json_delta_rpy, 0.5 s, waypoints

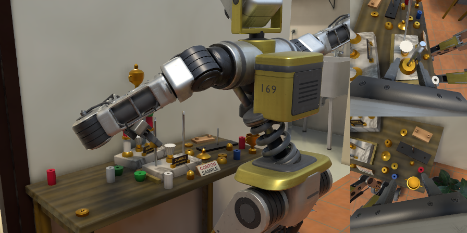R 317 -342 206, 37 20 -91, 48 -88 0, 64. L 391 90 127, -14 -70 -70, -98 19 0, 42. Base. Camera -617 893 532, 72 -65 -24, -67 -74 -1

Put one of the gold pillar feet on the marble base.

{"right": {"position": {"x": 0.0, "y": 0.0, "z": 0.1}}, "left": {"position": {"x": -0.4, "y": 0.6, "z": -68.2}, "rotation": {"roll": 0.2, "pitch": -0.1, "yaw": 0.1}, "grip": 0.31}}
